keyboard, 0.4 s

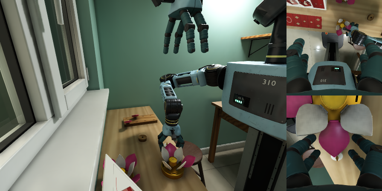R 124 445 553, -1 100 1, -100 -1 5, 69, tips 19 -43 131, 19 42 132, -19 39 131, -19 -39 131. L 110 -13 392, 0 100 0, -29 0 96, 112, tips 19 66 131, 19 -66 131, -19 -66 131, -19 66 131. Base. Camera 498, -1 30 95, 100 3 0

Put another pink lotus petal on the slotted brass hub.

R> a1 r11 w1 x1 thumb 0 2 -1 index 0 -2 -1
